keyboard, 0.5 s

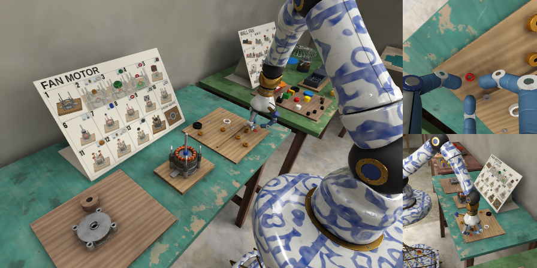R 264 518 733, 0 100 0, -97 0 26, 28, tips 0 -22 132, 19 11 133, -19 11 133. Base. Camera 542, 5 62 79, 100 -8 0

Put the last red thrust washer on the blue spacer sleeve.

> f24 x1
